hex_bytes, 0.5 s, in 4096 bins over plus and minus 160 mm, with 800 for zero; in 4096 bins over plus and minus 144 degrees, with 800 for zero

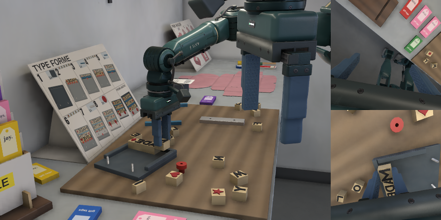R -20 362 908, 0 100 0, -57 0 -82, 27. L 118 142 426, 0 100 0, -14 0 99, 110. Base. Camera 430, -1 30 95, 100 3 0

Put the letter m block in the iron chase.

7F67FB8A9800800800D6B800800800800800800000800800800
